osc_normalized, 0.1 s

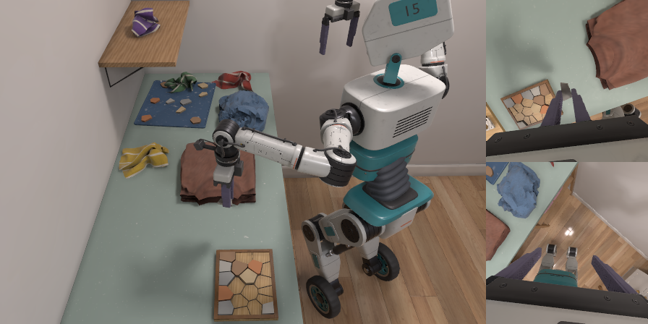R 370 -27 374, 0 0 -100, 0 -100 0, 128. L 41 652 170, 1 0 -100, 73 -69 0, 23. Base. Camera -684 1031 1060, 64 -38 -67, -51 -86 0

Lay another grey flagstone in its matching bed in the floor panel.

[0.000, 0.000, 0.000, 0.000, 0.000, 0.000, -1.00, 0.000, 0.000, 0.000, 0.000, 0.000, 0.000, 1.00, -0.098, 0.001, 0.074]
